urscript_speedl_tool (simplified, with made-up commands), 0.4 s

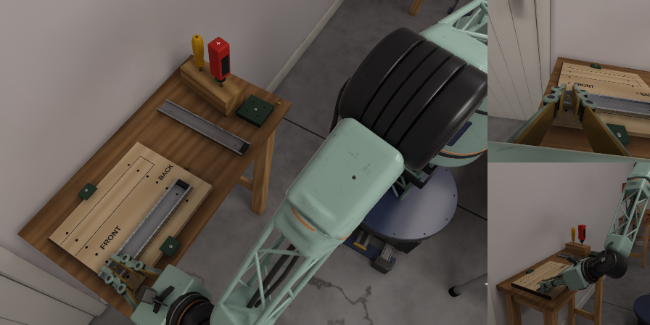R -282 855 220, -74 47 48, 54 -2 84, 16. Base. Camera 907, 0 87 50, 100 0 0

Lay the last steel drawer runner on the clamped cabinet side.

speedl(in_tool([0.058, 0.103, -0.052, -0.08, -0.69, -0.08]), a=5)
rq_move(176)
set_base([0.000, 0.000, 0.000])
